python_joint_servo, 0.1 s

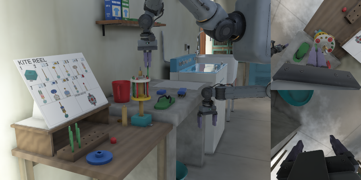R joints 9 -7 -40 76 -2 -87 42, 389 52 599, 0 0 -100, 0 -100 0, 94. L joints 20 128 -24 131 -65 27 106, 279 481 1010, 1 -1 -100, 27 96 -1, 7. Torso joints 337. Base. Camera -897 925 1147, 93 -30 -21, -31 -95 -3
right.servo_j([0.157, -0.129, -0.694, 1.324, -0.031, -1.527, 0.735])
right.gripper.move(0.094)
left.servo_j([0.357, 2.240, -0.418, 2.282, -1.140, 0.476, 1.850])
left.gripper.move(0.007)
torso.move(0.337)
base.move(0.000, 0.000, 0.000)

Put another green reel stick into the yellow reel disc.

left.servo_j([0.332, 2.183, -0.473, 2.294, -1.109, 0.376, 1.862])
left.gripper.move(0.000)
